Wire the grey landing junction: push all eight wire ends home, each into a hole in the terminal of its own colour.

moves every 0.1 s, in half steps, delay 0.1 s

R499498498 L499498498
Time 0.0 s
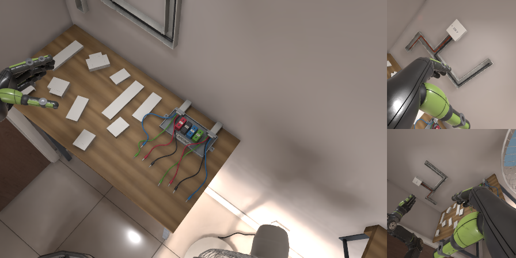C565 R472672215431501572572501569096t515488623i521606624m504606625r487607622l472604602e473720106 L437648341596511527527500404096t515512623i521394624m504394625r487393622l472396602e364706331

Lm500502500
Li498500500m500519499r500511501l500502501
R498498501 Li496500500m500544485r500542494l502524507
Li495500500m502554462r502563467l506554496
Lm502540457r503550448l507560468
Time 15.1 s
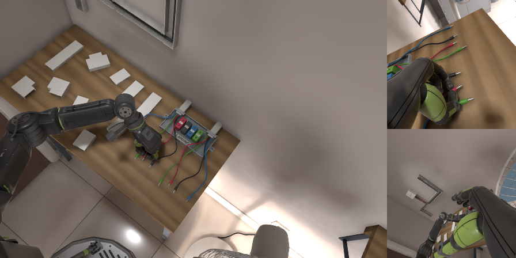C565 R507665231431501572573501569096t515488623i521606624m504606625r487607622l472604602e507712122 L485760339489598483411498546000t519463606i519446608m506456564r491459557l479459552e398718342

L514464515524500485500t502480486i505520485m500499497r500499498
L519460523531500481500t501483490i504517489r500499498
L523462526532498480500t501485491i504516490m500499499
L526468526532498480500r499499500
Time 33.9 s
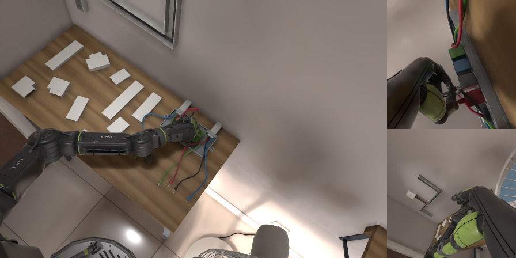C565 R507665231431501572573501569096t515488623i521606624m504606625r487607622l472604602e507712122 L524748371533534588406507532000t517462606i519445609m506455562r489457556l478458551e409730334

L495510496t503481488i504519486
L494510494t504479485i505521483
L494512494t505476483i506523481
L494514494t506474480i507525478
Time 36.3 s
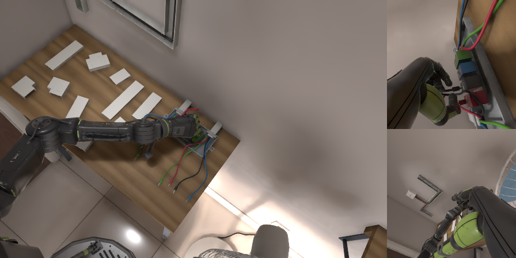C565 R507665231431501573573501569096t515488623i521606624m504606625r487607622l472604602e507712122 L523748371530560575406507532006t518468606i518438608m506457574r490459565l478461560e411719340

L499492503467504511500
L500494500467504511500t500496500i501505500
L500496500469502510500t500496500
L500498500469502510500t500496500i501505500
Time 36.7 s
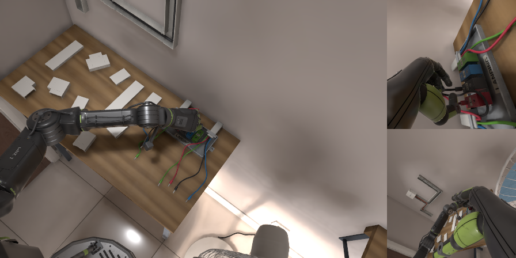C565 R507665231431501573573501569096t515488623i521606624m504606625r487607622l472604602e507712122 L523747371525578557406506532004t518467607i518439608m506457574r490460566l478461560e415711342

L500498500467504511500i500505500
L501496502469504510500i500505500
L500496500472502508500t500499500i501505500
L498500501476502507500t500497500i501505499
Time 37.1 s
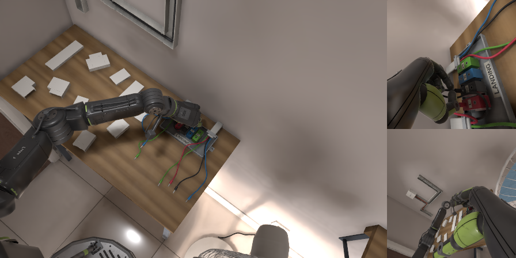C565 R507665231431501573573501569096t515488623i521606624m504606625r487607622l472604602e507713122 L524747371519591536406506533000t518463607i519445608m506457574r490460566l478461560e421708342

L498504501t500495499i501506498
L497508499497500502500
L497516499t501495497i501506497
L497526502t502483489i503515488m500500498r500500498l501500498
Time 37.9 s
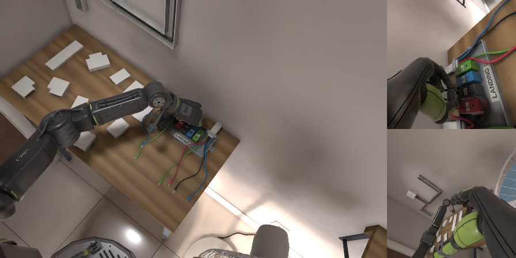C565 R507665230431501573573501569096t515488623i521606624m504606625r487607622l472604602e507712122 L524749370517595526406508533000t518461605i520448606m507456571r490460563l479461557e425708340

L494558509m500500497r500500497
L494558509t505474481i506526480m500500497r500500497l500500498
L492558510m500500497r500499497l500500498
Lm500500497l500499498
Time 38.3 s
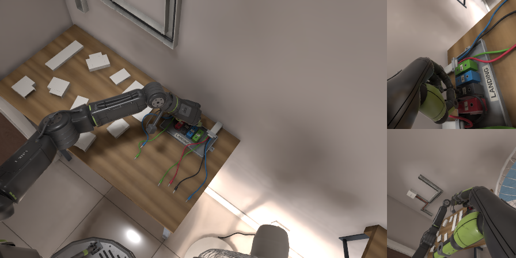C565 R506665230431501572573501569096t515488623i521606624m504606625r487607622l472604602e507712122 L524749370518595526406509533000t518459603i519447605m507456567r490460560l479461554e426709340

Lm500500497r500499498l500499498
Li506527481m500499498
Lr500499499l500499499
hold
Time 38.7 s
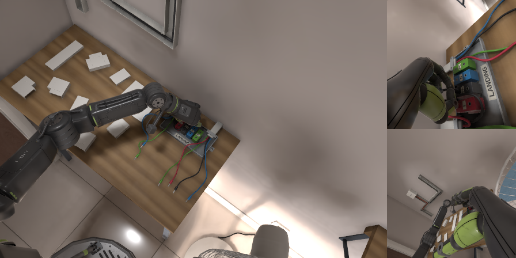C565 R506665230431501573573501569096t515488623i521606624m504606625r487607622l472604602e508712122 L524750370517595526406508533000t518459603i519447605m507455563r490459557l479460552e426709340

L494546509t505475482i506526481
L494540506t503482488i504519488m500500502r499500501l500500501
L494530506t501497499i501504498m500501504r500501504l500501503
L496520505t500509504i499492502m500501506r500501508l501502507
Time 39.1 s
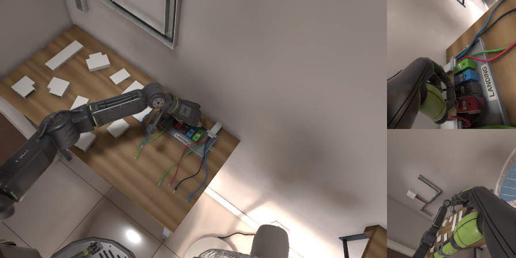C565 R507665231431501573573501569096t515488623i521606624m504606625r487607622l472604602e507712122 L524750370517595526406508533000t518460604i519447605m507455564r490459557l478459552e425709340

L497508502t500510503i498489503m500501509r500501507
L493492497t500511504i498488503m499501510
L485476491t500510503i499495501m499500508r500500502l500500502e480488513
L463460483493506507500t500505501i500499500m499500505e473476517
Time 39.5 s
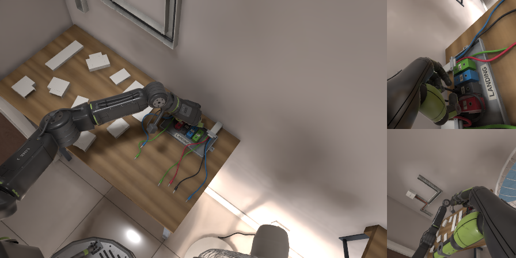C565 R507665231431501572573501569096t515488623i521606624m504606625r487607622l472604602e507712122 L523749370515595526406506533008t518470607i518436608m506457575r490460565l479461559e425708340

L442456475485512514500t500499500i500502500m500500502
L431470472481514519500m500500499
L432490474480514521500t500497499
L433502475481516523500m500500498
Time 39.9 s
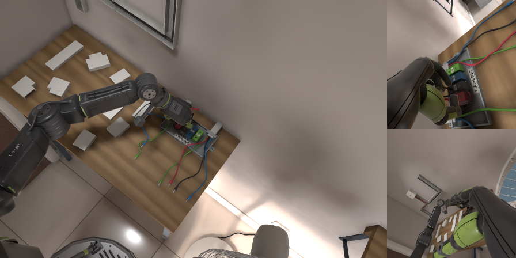C565 R507665231431501572572501569096t515488623i521606624m504606625r487607622l472604602e507713122 L511743364506599515408500540009t518470607i518436608m506457576r490460566l479461560e418704344

L435510474481516526500m500500498
L432518474481516526500
L429526473482516525500
L428538471484514524500
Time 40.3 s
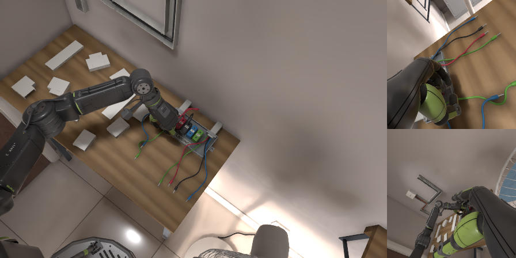C565 R507665231431501572573501569096t515488623i521606624m504606625r487607622l472604602e507712122 L496746358488599501415490552007t518469606i518437608m506457574r490460566l479461560e414704345

L429546473485512521500
L448542480491508515500
L467530488496506509500
L484514493
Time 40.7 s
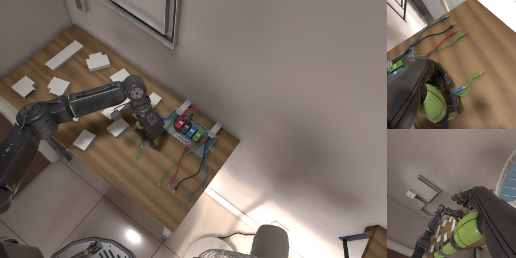C565 R507665231431501572572501569096t515488623i521606624m504606625r487607622l472604602e507713122 L482755353475597494421483559007t518469606i518437608m506457574r490460566l479461560e409707345

L495502496498500501500
hold
hold
L502506499500488500500t500499500e495496503
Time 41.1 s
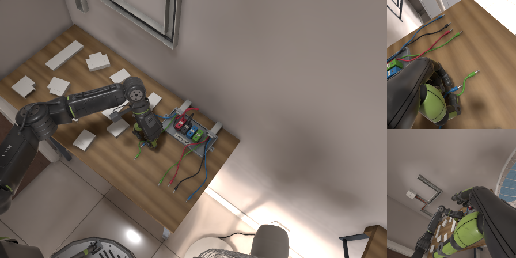C565 R507665231431501573573501569096t515488623i521606624m504606625r487607622l472604602e507712122 L481756352474596493422483560007t518469606i518437608m506457574r490460566l479461560e408708345

L505514497500478500500t500497499i500504498m500500499l500500499
L505514497500474500500t500498500i500502500m501500500l501500500
L504514495502474499500t500496498i501505498m500500499r500500499l500500499
L502514496502472499500t500501501i500500501m500500501r500500501l500500501
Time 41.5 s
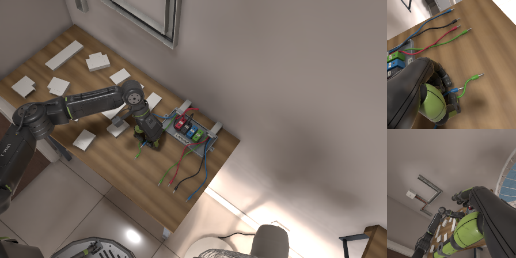C565 R507665231431501572573501569096t515488623i521606624m504606625r487607622l472604602e507713122 L482759351475596489413483547004t518467606i518439607m506457574r490460566l479461559e405709345

L502512499500474500500t500501501r500500501
L500510500500484500500
L499508498
L499506498
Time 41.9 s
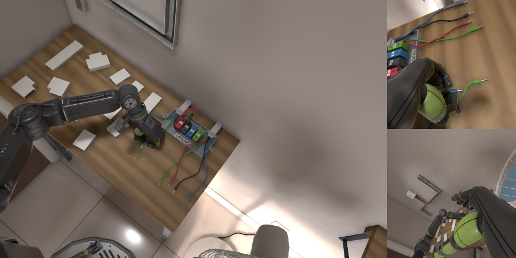C565 R507665231431501572573501569096t515488623i521606624m504606625r487607622l472604602e507712122 L483762351477596486407483533004t518467606i518440608m506457574r490460566l479461560e402710345

hold
hold
Lt500495500i500504501
hold
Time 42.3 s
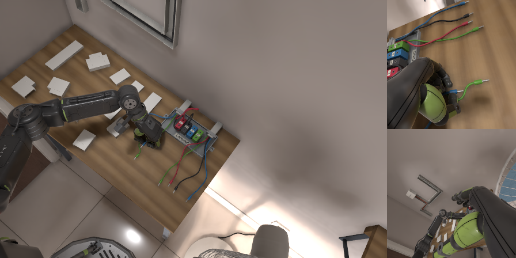C565 R507665231431501572573501569096t515488623i521606624m504606625r487607622l472604602e507712122 L483762351478596486407483533004t518467606i518441607m506457574r490460566l479461560e402710345

Li501505500
Lt500498500i501505500
Lt500501499i500502499l500500499
Lt500494496i501507496m500500498r500500497l500500498
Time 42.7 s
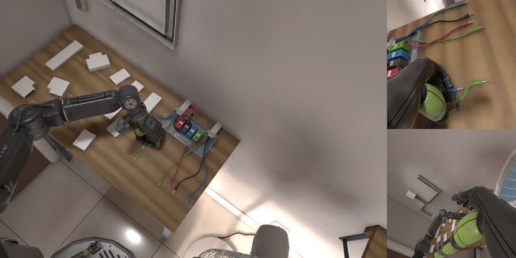C565 R507665231431501573573501569096t515488623i521606624m504606625r487607622l472604602e507712122 L484762351478596486407483533000t518463607i519445608m506457574r490460566l479461560e402710345

Lt501488493i502512493m500500497l501500497
Lt502487492i503513492m500500497r500500497
Lt501487493m500500497r500500497l501499497
Lm500500497r500500497
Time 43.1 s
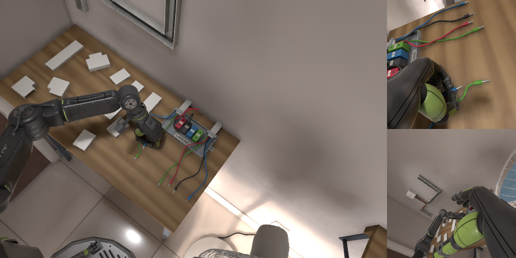C565 R507665231431501573573501569096t515488623i521606624m504606625r487607622l472604602e507712122 L484762351478596486407483533000t518463606i519446608m506457571r490460563l479461557e402710345

Li503513492m500500497r500500497l500500498
Lt501487492m500500497r500500497l500500498
hold
Lt501486492m500500497r500499497l500499498
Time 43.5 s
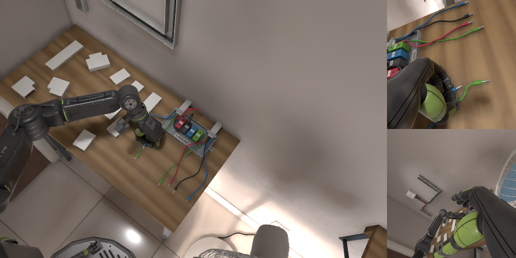C565 R507665231431501572573501569096t515488623i521606624m504606625r487607622l472604602e507712122 L484762351478596486407483533000t518463606i519446608m506457567r491460559l479460554e402710345

hold
Lt501484491i503515490m500500497l500499498
L493496500t503476483i505522482m500499498r499499499l500499499
L496488500t504472478i507526477
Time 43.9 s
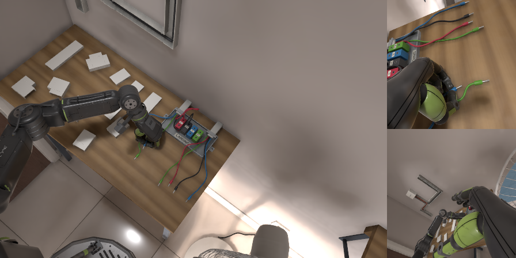C565 R507665231431501572573501569096t515488623i521606624m504606625r487607622l472604602e507712122 L484762351477596486407483533000t518462606i519446608m506456564r491459557l478459552e402710345

L503478501508502498500t504474479i506525478m500499499r499499499l500499499
L513470502518502491500t503477483i505523482m500499498r500499499
L522462505525500487500t502481487i504520486r500499498l500499498
L530460507530500484500t501485490i503517489m500499498r500499498
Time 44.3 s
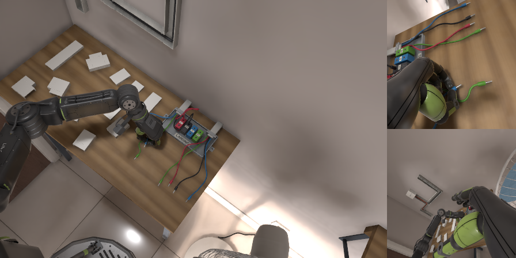C565 R507665231431501572572501569096t515488623i521606624m504606625r487607622l472604602e507712122 L486756352482598497407484532000t518461606i519446608m506455562r490458556l478458550e400708346

L534464510533502482500t501486491i503515490r500499499
L538468512534502484500m500500501
L541472513534502484500
L543476513533502482500r500500501l500501501
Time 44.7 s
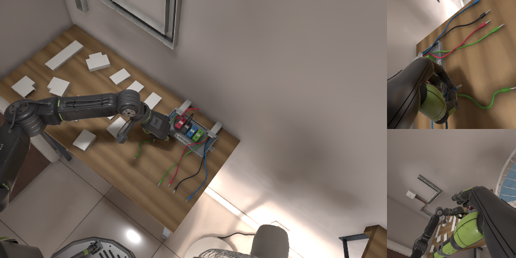C565 R507665231431501572572501569096t515488623i521606624m504606625r487607622l472604602e507712122 L494750356493598520405488530000t518462606i519446608m506454562r490457555l478457550e401706346

L545478512533502482500
L548478513533502482500
L549480515533500482500e522498498
L552482515533500482500
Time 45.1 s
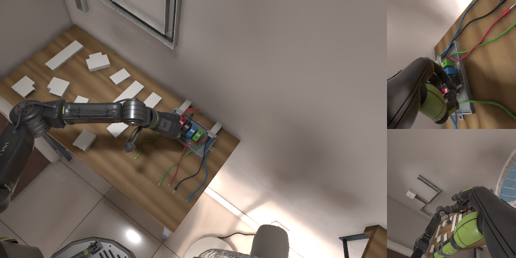C565 R507665231431501573573501569096t515488623i521606624m504606625r487607622l472604602e507712122 L505746360507590544404493529000t518462606i519446608m506455562r490457556l478458550e404707346

L551484514534502484500t502483489i504518488
L548488513534502484500t502480486i504520485
L546492514533502482500
L544496515533502482500t502484490i504517489
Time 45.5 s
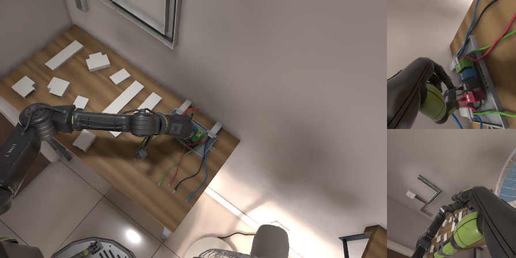C565 R507665231431501573573501569096t515488623i521606624m504606625r487607622l472604602e507712122 L518742364518574565404498529000t518462606i519446609m506455562r490457556l478458550e410708344

L539498514534500484500t502481487i504519486
L532498511536500482500t501484490i503517489
L524506509535500481500t502481487i504519486
L516514507533502482500t502484490i504516489
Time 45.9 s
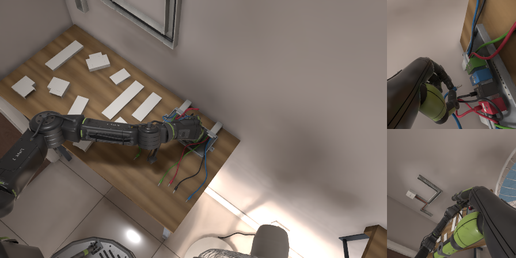C565 R507665231431501573573501569096t515488623i521606624m504606625r487607622l472604602e507712122 L527741367527552581405503530000t518462607i519446609m506455562r490457556l478458550e415714341

L508516505527502486500t502481487i504519486
L502512503518500491500t501484490i503516489
L498506501511500495500t501485491i503515490
hold
